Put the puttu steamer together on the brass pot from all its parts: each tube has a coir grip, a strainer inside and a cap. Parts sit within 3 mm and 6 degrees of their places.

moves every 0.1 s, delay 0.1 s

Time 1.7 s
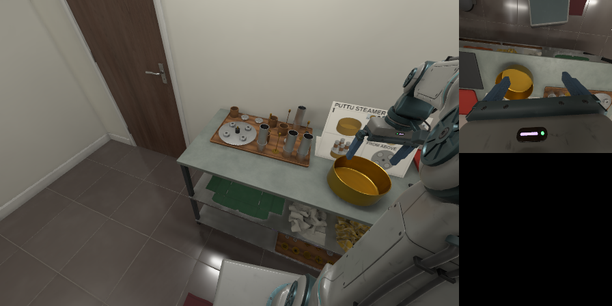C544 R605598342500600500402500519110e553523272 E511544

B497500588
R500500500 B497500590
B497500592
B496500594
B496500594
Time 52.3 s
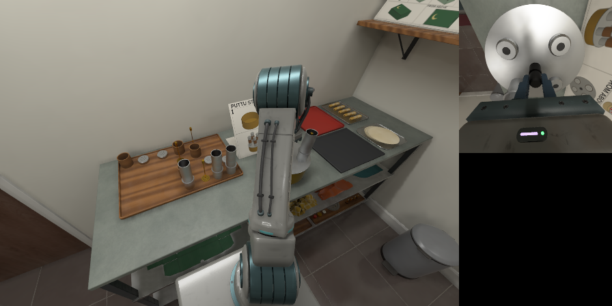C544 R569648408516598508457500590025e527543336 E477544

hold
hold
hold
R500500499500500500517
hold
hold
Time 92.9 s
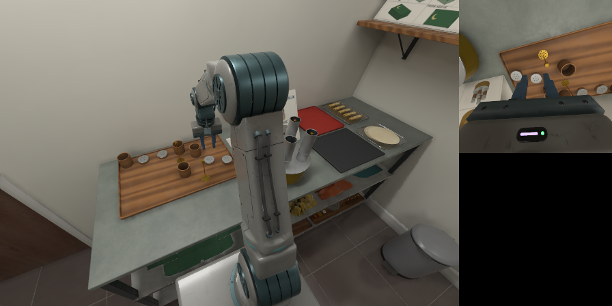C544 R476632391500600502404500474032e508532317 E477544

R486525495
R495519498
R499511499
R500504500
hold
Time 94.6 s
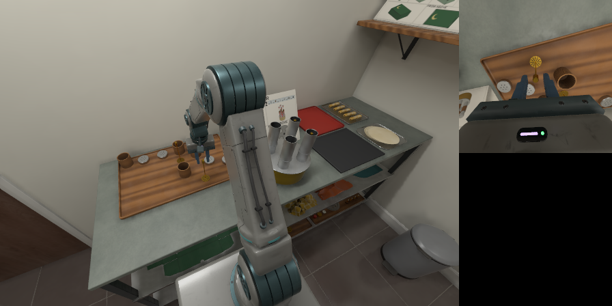C544 R470650389500600500404500474032e502538326 E477544

R500499500500500500468
hold
hold
hold
R500499500
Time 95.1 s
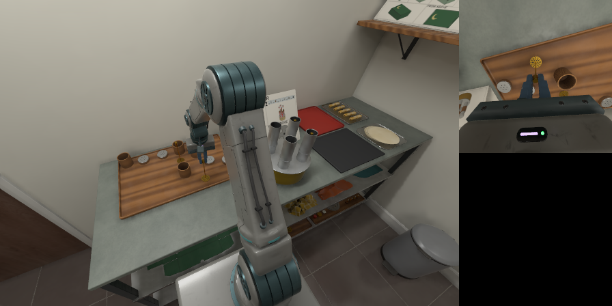C544 R471650389500600500404500474011e502538325 E477544

R500493500
R502485500
R508471500
R517461500
R530457501
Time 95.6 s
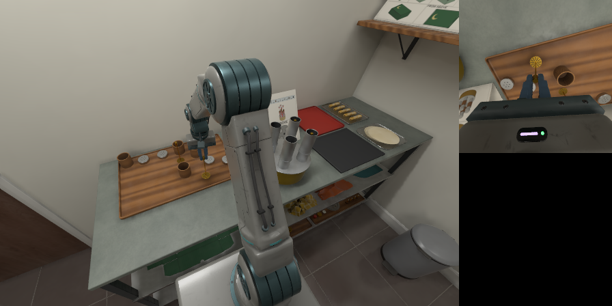C544 R474640389500600500404500473011e505534320 E477544

R541460501
R548463501500500500500
R549463500
R550464500
R549464501
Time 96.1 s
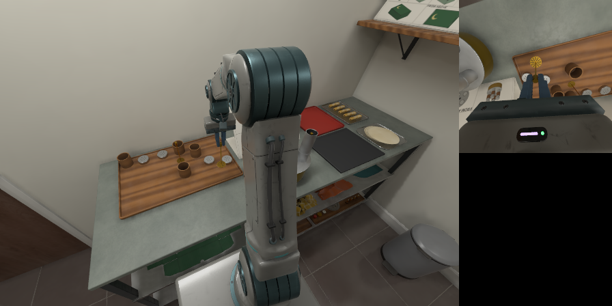C544 R496621389499600500404499473011e515528309 E477544

R549464501
R549464501
R550464500
R550464500
R549464500
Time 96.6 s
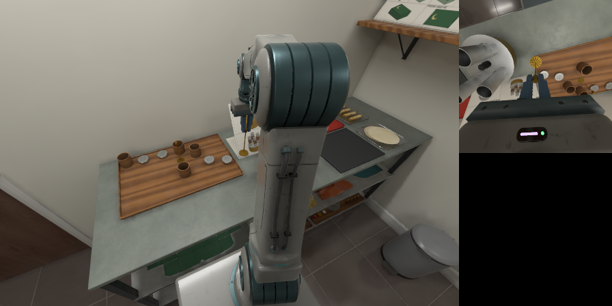C544 R519605389499600500404499473011e520525303 E477544

R549464501
R549464501
R550465501
R550467501
R549471501
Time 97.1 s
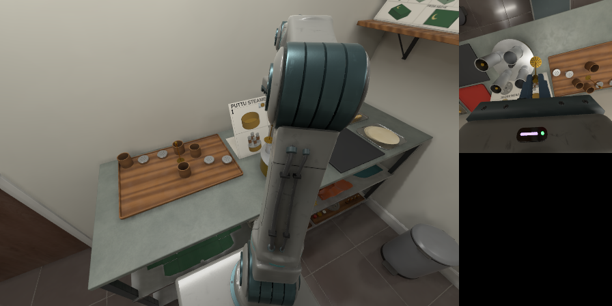C544 R543587389499600500404500473011e525525302 E477544

R544480501
R537491500
R525501500
R515506500
R505505500
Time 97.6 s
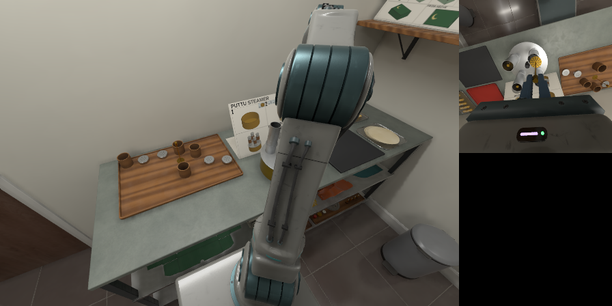C544 R562581390499600500404500473011e530527307 E477544

R501502500
hold
hold
R500500500
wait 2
R500504500
R501509500
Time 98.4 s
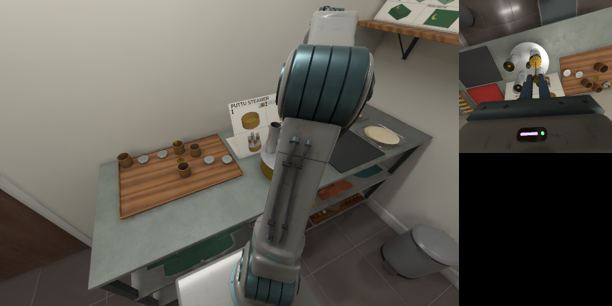C544 R562582390500600500404500473011e530527307 E477544

R500513500
R500514500
R500517500
R500521500
R500528500
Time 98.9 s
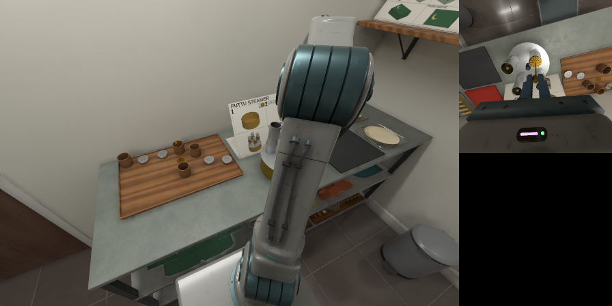C544 R563589390500600500404500473011e530527307 E477544

R500534500
R500539500
R500540499
R500539499
R500537500
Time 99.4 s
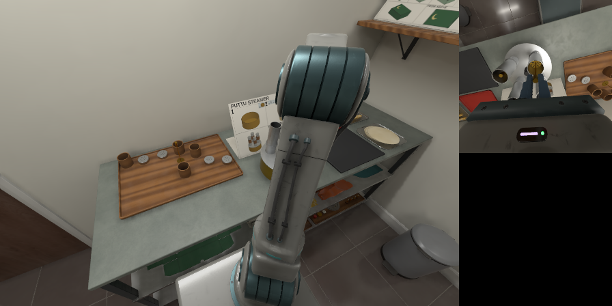C544 R563605390500600500404500473011e530528309 E477544

R500533500
R500527500e506504506
R499518500
R500510500
R500504500
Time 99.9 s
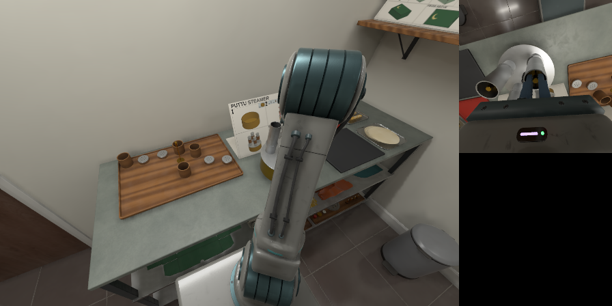C544 R563620390500600500404500473011e532529312 E477544

hold
hold
R501501500500500500510
R500501500500500500504
hold
